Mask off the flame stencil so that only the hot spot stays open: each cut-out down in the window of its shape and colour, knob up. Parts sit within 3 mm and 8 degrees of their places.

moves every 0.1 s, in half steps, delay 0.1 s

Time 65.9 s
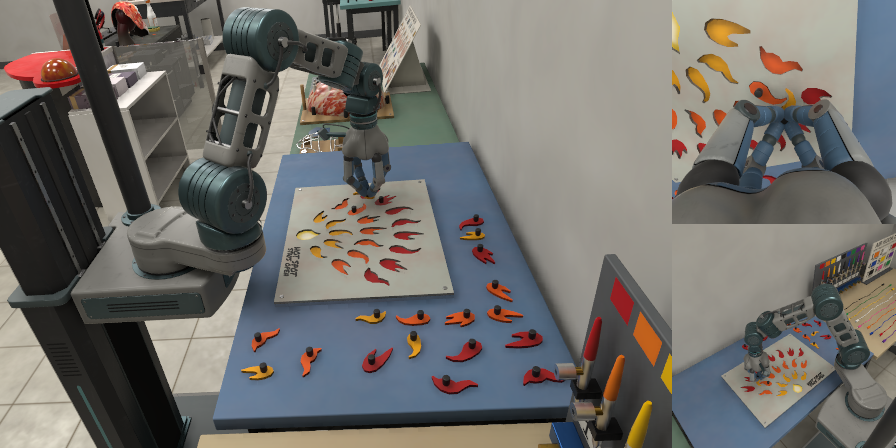C532 R506645515501600500583499556006t500488657i513500657m500513657r488500657e466545468

R456500437499390502500
R454500438498388501500
R453500436500388500500
R453500436501390502500
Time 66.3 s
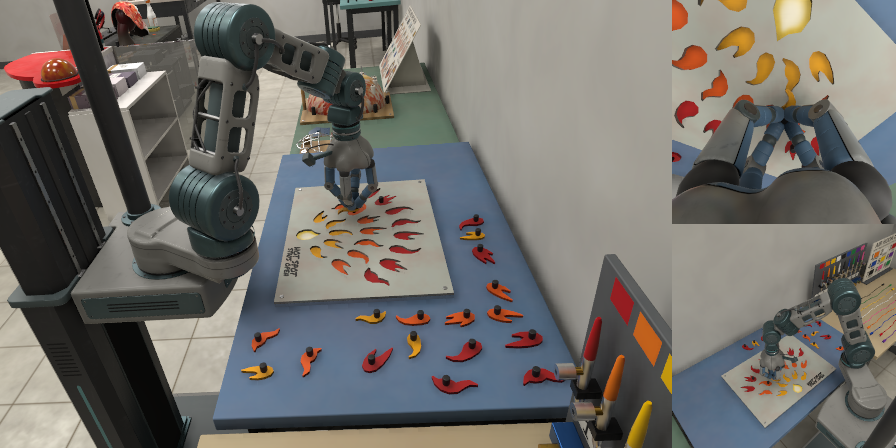C532 R497645501501600500514500599006t500488657i513500657m500513657r488500657e458541456

R456500437499390502500
R454500438498390501500
R454500438500390500500
R454498438500390500500
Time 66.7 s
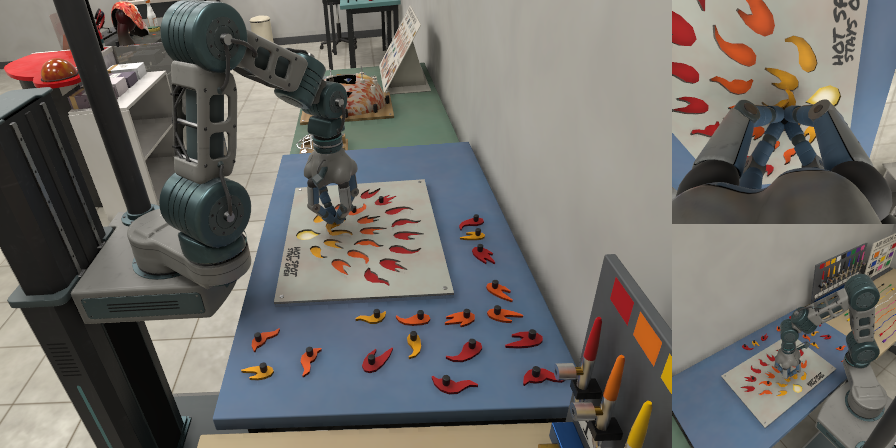C532 R487645488500600501437500578006t500488657i513500657m500513657r488500657e449538445

R457498441498396501500
R463502448498406501500
R473508462498432501500
R483512478500460500500
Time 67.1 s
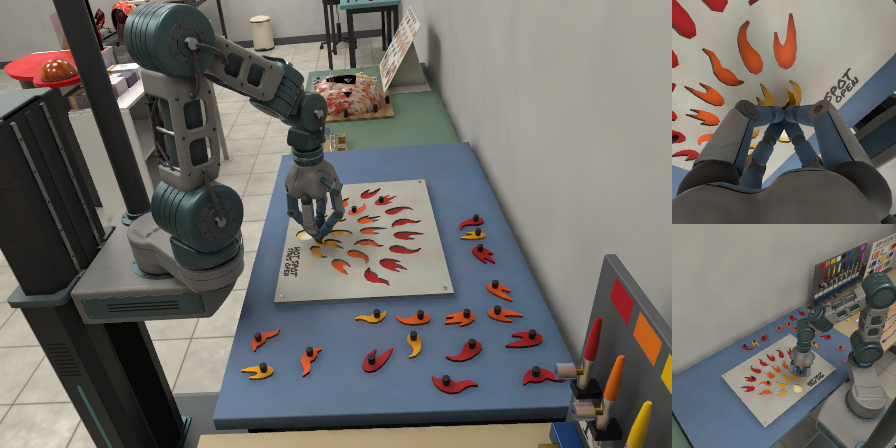C532 R478645476500600500401500517006t500488657i513500657m500513657r488500657e440536434

R493508489501482502500
hold
R500500500498500501500
hold
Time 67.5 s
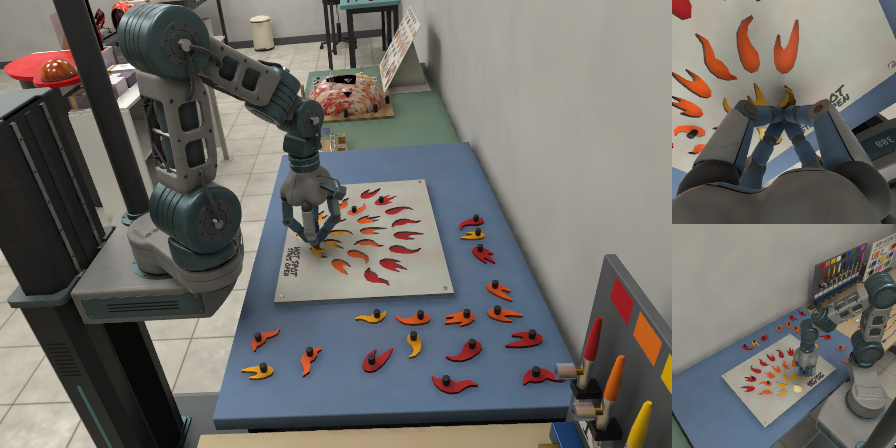C532 R476646473500600500400500504006t500488657i513500657m500513657r488500657e438536433

hold
R501510502
R501520502
R501522502
